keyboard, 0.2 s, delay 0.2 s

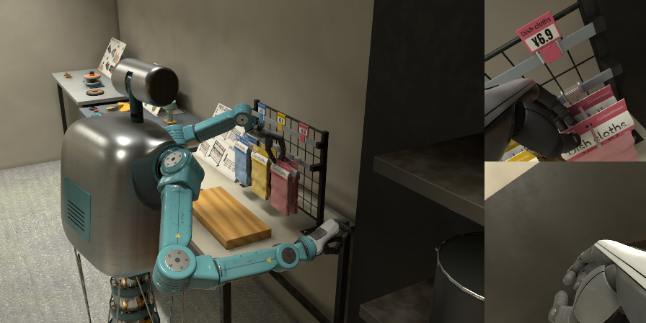R 282 743 1265, 71 57 41, 50 -82 28, 6, tips 18 32 107, 18 62 108, 6 43 74. L 130 732 1855, 18 97 -19, -84 5 -54, 12, tips 16 -34 124, 21 -61 126, 5 -60 125. Base. Camera 1005, 0 37 93, 100 0 0

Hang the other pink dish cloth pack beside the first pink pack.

R> x1 L> a2 r20 s1 z4 thumb -1 4 1 index 0 -3 0 middle 0 -3 0
